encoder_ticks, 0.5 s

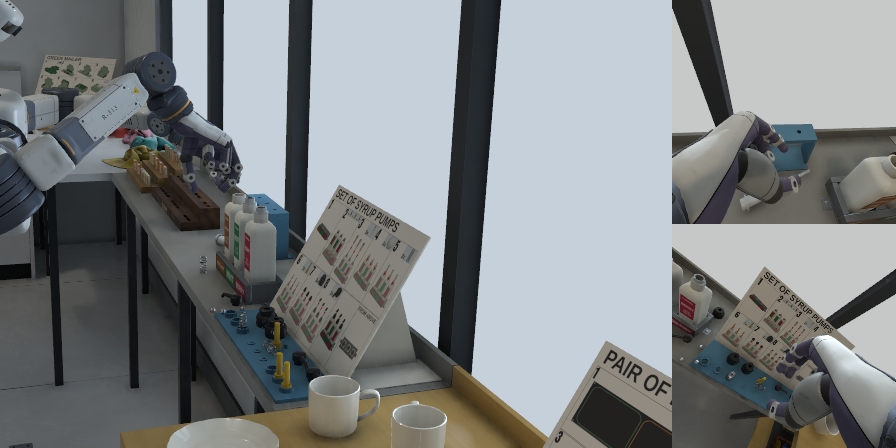R joints 97 93 -63 119 90 -87 26, 421 -425 312, 1 0 -100, 100 0 1, 38, tips 15 21 125, 23 73 125, 7 73 125, -10 40 66, -21 39 59. L joints 90 62 -92 108 69 -37 82, 611 175 191, 12 -66 -74, -98 -17 -1, 20, tips 15 -22 125, 16 -71 126, 6 -44 74, -10 -40 66, -21 -39 60. Torso joints 633. Base. Camera 44 -1988 659, 36 90 -25, 93 -36 4
3153,3104,1334,3403,3071,1061,2348,38,15,21,125,23,73,125,7,73,125,-10,40,66,-21,39,59,3072,2750,1007,3281,2831,1622,2978,20,15,-22,125,16,-71,126,6,-44,74,-10,-40,66,-21,-39,60,633,0,0,2048

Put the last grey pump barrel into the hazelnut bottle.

3154,3103,1335,3401,3071,1059,2348,38,15,21,125,23,73,125,7,73,125,-10,40,66,-21,39,59,2912,2788,1009,3265,2581,1691,3161,21,15,-22,125,16,-71,126,7,-44,73,-10,-40,66,-21,-39,60,632,0,0,2048
